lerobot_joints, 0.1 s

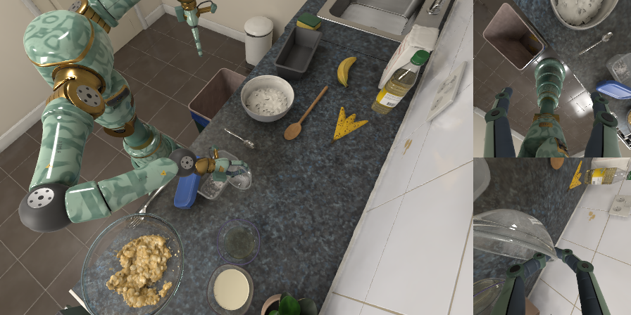R joints 28 100 -42 120 38 -30 53, 411 -373 154, 82 -5 -57, 57 17 81, 0, tips 0 -4 94, 0 4 96. L joints 109 16 -77 91 -73 107 -10, 358 -12 289, 0 0 -100, 0 -100 0, 83, tips 0 50 96, 0 -49 97. Torso joints 443. Camera 380 -607 716, 2 44 -90, 98 -20 -7
{"right_j1.pos": 28.0, "right_j2.pos": 99.5, "right_j3.pos": -41.5, "right_j4.pos": 120.2, "right_j5.pos": 37.9, "right_j6.pos": -30.3, "right_j7.pos": 53.0, "right_grip.pos": 0, "right_thumb_x.pos": 0.0, "right_thumb_y.pos": -3.7, "right_thumb_z.pos": 94.4, "right_index_x.pos": 0.0, "right_index_y.pos": 3.5, "right_index_z.pos": 95.8, "left_j1.pos": 109.4, "left_j2.pos": 16.1, "left_j3.pos": -76.6, "left_j4.pos": 91.3, "left_j5.pos": -73.0, "left_j6.pos": 107.0, "left_j7.pos": -10.3, "left_grip.pos": 100, "left_thumb_x.pos": 0.0, "left_thumb_y.pos": 49.7, "left_thumb_z.pos": 96.4, "left_index_x.pos": 0.0, "left_index_y.pos": -49.3, "left_index_z.pos": 96.7, "t1.pos": 443.1}

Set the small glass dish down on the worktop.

{"right_j1.pos": 27.2, "right_j2.pos": 83.0, "right_j3.pos": -26.7, "right_j4.pos": 111.6, "right_j5.pos": 54.1, "right_j6.pos": -51.7, "right_j7.pos": 17.0, "right_grip.pos": 0, "right_thumb_x.pos": 0.0, "right_thumb_y.pos": 17.4, "right_thumb_z.pos": 79.3, "right_index_x.pos": 0.0, "right_index_y.pos": -29.4, "right_index_z.pos": 61.6, "left_j1.pos": 109.4, "left_j2.pos": 16.1, "left_j3.pos": -76.6, "left_j4.pos": 91.3, "left_j5.pos": -72.9, "left_j6.pos": 107.1, "left_j7.pos": -10.2, "left_grip.pos": 100, "left_thumb_x.pos": 0.0, "left_thumb_y.pos": 49.7, "left_thumb_z.pos": 96.4, "left_index_x.pos": 0.0, "left_index_y.pos": -49.3, "left_index_z.pos": 96.7, "t1.pos": 443.1}
